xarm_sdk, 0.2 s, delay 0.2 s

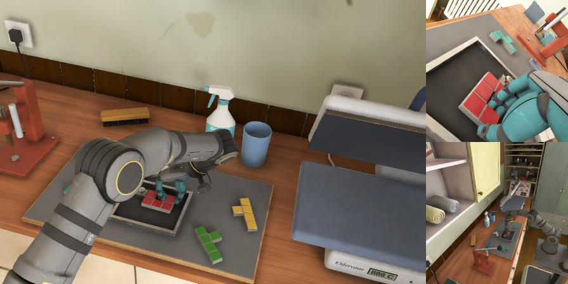R 517 -66 897, -4 2 -100, 1 100 2, 19, tips 13 21 104, 18 53 105, 4 53 105. Base. Camera -159 -302 1656, 76 16 -62, 26 -96 8
arm.set_servo_cartesian([517.2, -66.2, 897.2, 178.7, -2.1, 179.4])
arm.set_gripper_position(200)
arm.move_thumb(12.8, 21.2, 104.2)
arm.move_index(18.4, 52.6, 105.4)
arm.move_middle(4.1, 52.9, 105.4)
base.move(0.0, 0.0, 0.0)

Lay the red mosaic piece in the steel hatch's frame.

arm.set_servo_cartesian([516.6, -66.2, 899.0, 178.6, -2.1, 179.4])
arm.set_gripper_position(251)
arm.move_thumb(12.6, 18.4, 104.4)
arm.move_index(18.2, 55.4, 105.5)
arm.move_middle(3.7, 55.7, 105.4)
base.move(-0.1, -0.1, 0.0)
